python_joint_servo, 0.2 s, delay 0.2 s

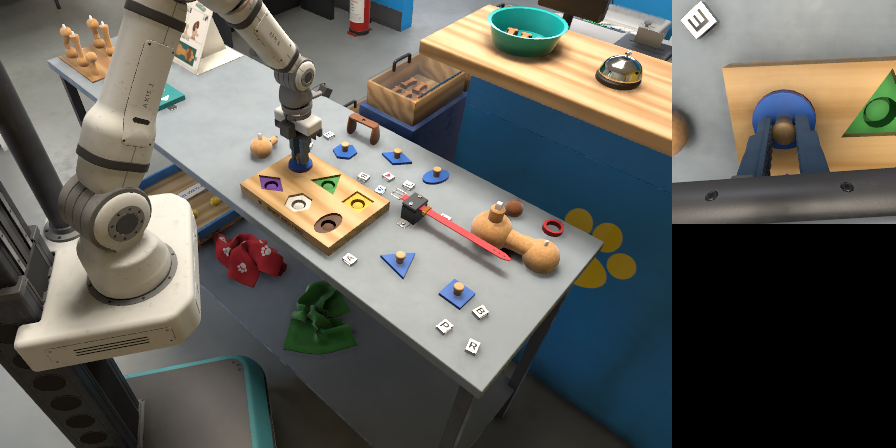R joints -39 30 115 0 35 3, 433 298 57, 0 0 -100, 58 -81 0, 19. Torso joints 502. Base. Camera 297 -693 814, 16 69 -70, 98 -22 0
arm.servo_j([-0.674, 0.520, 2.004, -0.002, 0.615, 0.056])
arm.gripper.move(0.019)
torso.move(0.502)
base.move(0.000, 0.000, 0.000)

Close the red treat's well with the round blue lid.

arm.servo_j([-0.674, 0.534, 2.006, -0.003, 0.598, 0.056])
arm.gripper.move(0.012)
